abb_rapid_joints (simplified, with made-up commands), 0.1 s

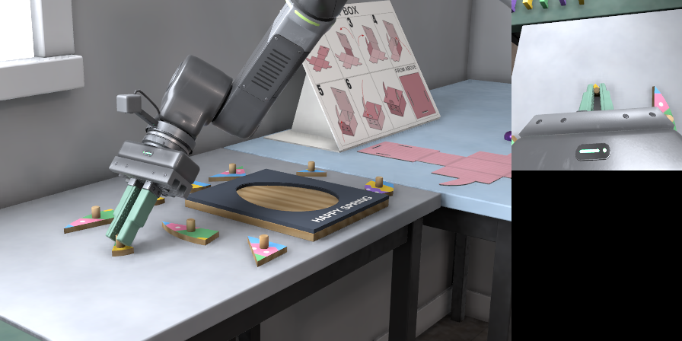R joints 9 72 68 -128 -57 -129, 700 90 806, 6 65 -76, 100 -9 0, 11. Torso joints 491. Camera 24 795 1158, 53 -80 -27, -83 -55 0
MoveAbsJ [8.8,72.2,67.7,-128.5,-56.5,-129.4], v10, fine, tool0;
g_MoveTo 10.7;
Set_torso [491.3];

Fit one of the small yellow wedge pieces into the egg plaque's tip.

g_MoveTo 0.0;
